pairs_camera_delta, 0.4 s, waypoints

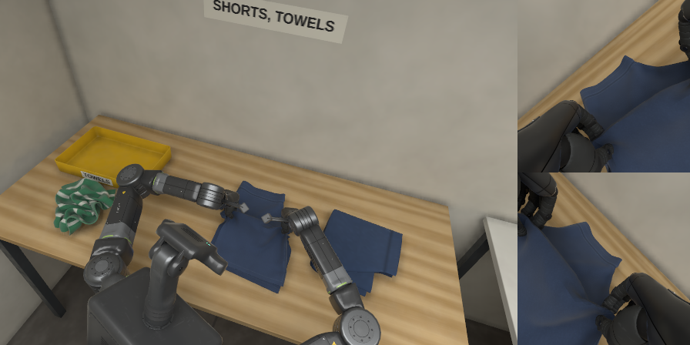R 86 204 1150, -13 72 68, 1 -69 72, 0, tips 16 47 121, 16 61 125, 4 59 125, -12 54 122, -28 55 109. L -98 153 1184, -4 74 68, -37 62 -69, 1, tips 17 -44 121, 16 -61 125, 4 -58 125, -13 -55 122, -28 -55 109. Base. Camera 1010, 8 -72 -69

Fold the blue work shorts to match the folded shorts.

R: position x=+2 y=-13 z=-13 thumb thumb_x=+4 thumb_y=+27 thumb_z=-16 index index_x=+4 index_y=-23 index_z=-9 middle middle_x=+1 middle_y=-10 middle_z=-5 ring ring_x=+0 ring_y=+0 ring_z=+0 little little_x=+0 little_y=+0 little_z=+0 | L: position x=+2 y=-14 z=-13 rotation rx=+0.0 ry=-0.1 rz=+0.0 grip=-1 thumb thumb_x=+3 thumb_y=-28 thumb_z=-16 index index_x=+3 index_y=+23 index_z=-10 middle middle_x=+1 middle_y=+10 middle_z=-4 ring ring_x=+1 ring_y=+0 ring_z=+0 little little_x=+0 little_y=+0 little_z=+0 | base forward=+0 left=+0 turn_left=+0.0
